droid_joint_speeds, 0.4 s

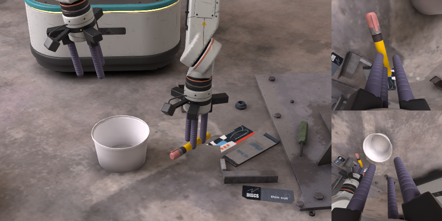R joints 115 3 32 83 -19 -48 48, 626 1 253, -5 17 -98, 2 -98 -17, 52. L joints 97 7 7 72 -8 -26 -32, 657 246 56, 6 -3 -100, -71 -70 -2, 27. Torso joints 164. Camera 1796 113 888, -84 4 -54, 5 100 0

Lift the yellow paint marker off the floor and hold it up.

[-0.40, 0.38, 0.50, -0.25, 0.30, -0.18, -0.56, 0.55, 0.48, 0.43, 0.15, 0.93, -0.51, 1.07, -0.65, 1.00, 0.000]
